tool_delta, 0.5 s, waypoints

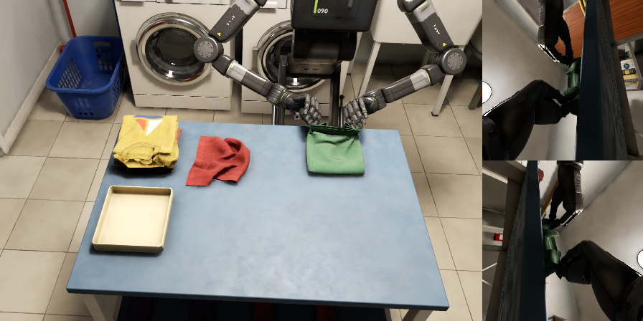R 239 967 1078, -4 0 -100, 84 -54 -3, 0, tips 16 48 124, 19 60 125, 3 49 126, -12 48 121, -27 49 110. L 390 968 1065, -4 0 -100, 84 54 -3, 0, tips 18 -47 124, 23 -61 127, 3 -46 124, -13 -47 122, -28 -49 109. Base. Camera 1034, 1 73 69, 100 -2 0

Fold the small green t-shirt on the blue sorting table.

R504497497500500499500t506542472i501476489m502485491r500500500l500500500 L505504497500500501500t504459472i496532484m503509495r500500500l500500500 B500500500
